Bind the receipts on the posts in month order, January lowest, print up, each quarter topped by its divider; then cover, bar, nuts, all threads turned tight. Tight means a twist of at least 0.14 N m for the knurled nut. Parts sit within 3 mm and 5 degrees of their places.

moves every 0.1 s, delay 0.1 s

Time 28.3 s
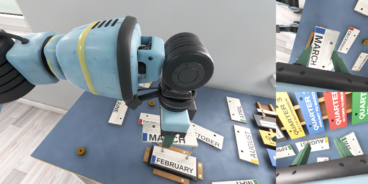C544 R610603290496600501469500405066e647544223 L522583294500600499516500599056e442531297 E500544

R548521494500500500500 L515504492500510499500
R532516496 L505502498
R517510498
R506504499501500500500
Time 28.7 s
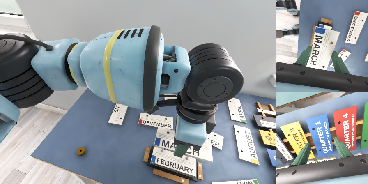C544 R628611287495600501469500405066e647544212 L528585290501600499529500596056e450533297 E500544

hold
hold
hold
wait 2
R499500501
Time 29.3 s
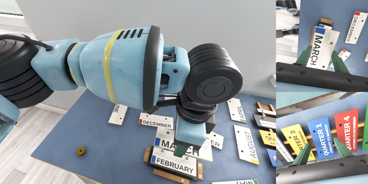C544 R629611287495600502469500405066e647544211 L528585291501600499529500596056e450533297 E500544

hold
hold
hold
L500501500
L500502500
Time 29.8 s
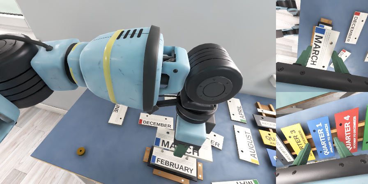C544 R628611287495600502469500405066e647544212 L528585291501600499529500596056e450533297 E500544

L500504501501500500500
L500504501
L500504500
L500504500
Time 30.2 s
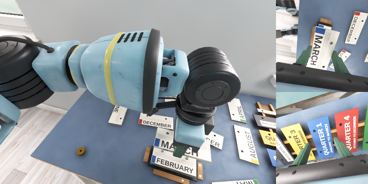C544 R628611287495600502469500405066e647544212 L528587291501600500529500596056e450534297 E500544

L500505500
L500505500
L500504500
Le499498500
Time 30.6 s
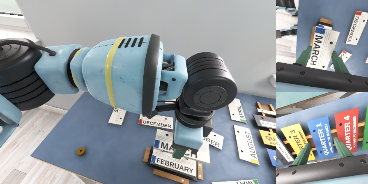C544 R628611287495600502469500405066e647544212 L528589291501600500529500596056e450535297 E500544

hold
hold
hold
R499505499499500500500 L500506501
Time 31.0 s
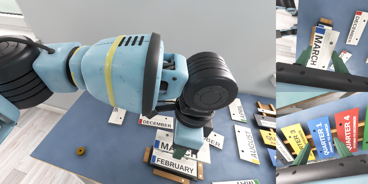C544 R628611287495600502469500405066e647544211 L528588290501600500529500596056e450534297 E500544

R498511499 L500515501
R498513499 L500527501
R499512500 L500536500
R500509500 L500540500
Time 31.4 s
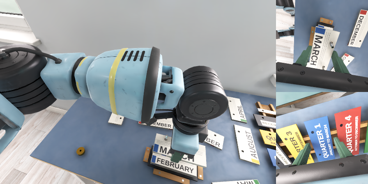C544 R628615287495600501469499405066e647544212 L528597291501600500529500596056e450538297 E500544

R500505500500500500486 L501539500e501519500
R500502500 L500529500e500513500
L500519500e499509500
L500510500
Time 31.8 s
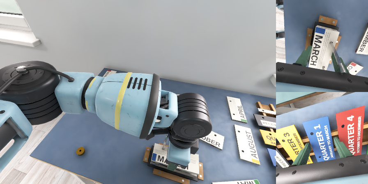C544 R628617287495600501469499405066e647544213 L528611291501600500529499596056e451545297 E500544

L500504500500500500514
L500503500
L500502500
R500500500499500500493
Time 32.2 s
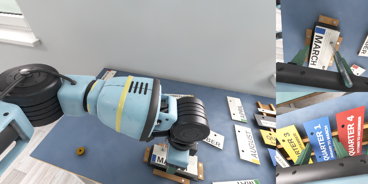C544 R628617287495600501469500405058e647544213 L528613291501600500529500596070e451547297 E500544

hold
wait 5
R500500499
hold
hold
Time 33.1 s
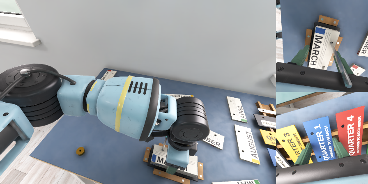C544 R628617287495600500469499405058e647544213 L528613291501600500529500596070e451547297 E500544

hold
R496487501 L500492500
R488472502 L500481500
R472462504 L499463500
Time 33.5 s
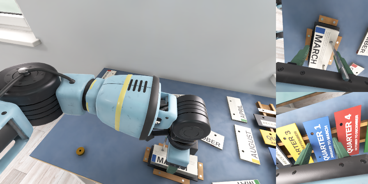C544 R626613287495600500469499405058e647544213 L528611291501600500529499596070e451546297 E500544

R457456507500499500500 L495448500500501500505
R449455507 L483443502500504500500e482467500
R445459506e498494534 L467450504499507500500e467471500
R441467506e495496541 L450468506500510500500e450484501
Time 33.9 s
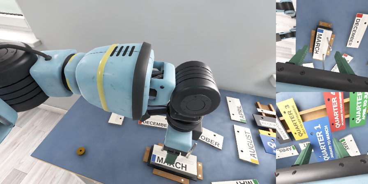C544 R607595290496600501470500405058e647544220 L522590292501600501533499594075e446537298 E500544

R438474505e491493548 L437487506500513500500e438497498
R435483505e487490552 L432495507500514500500e433500491
R434494503e481491556 L430500507499514501500
R433499501e475491558 L430501507499514501500
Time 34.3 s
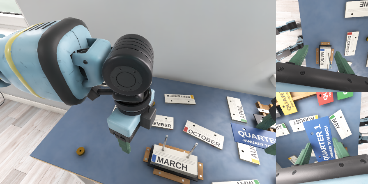C544 R580584292496600501470500405058e643539240 L495583294502600501551499586075e421532296 E500544

R434500499e469490556 L431501507500514501500
R434501498e462490556 L430501507500514501500
R435501497500499501500e457492553 L430501506500514501500
R441504496e456494546 L431501506500514500500
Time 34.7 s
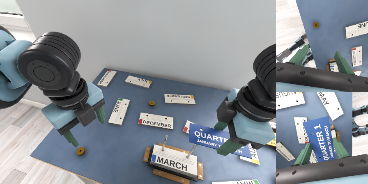C544 R551584291497600501470500404058e629535266 L464583298501600500568499573075e392535284 E500544

R449507496 L431501507500514500500
R467506497 L433507507500514501500
R483505498 L434515507500514501500
R494503499 L438529506500513501500
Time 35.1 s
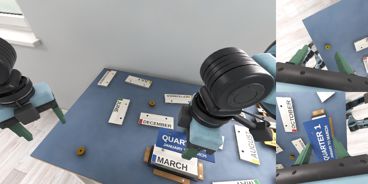C544 R532587290496600501471500404058e612534282 L434585301501600500582499557075e370539263 E500544

L444541506500512501500
L448548506500511501500
L453549505501510500500
L467537503501507500500
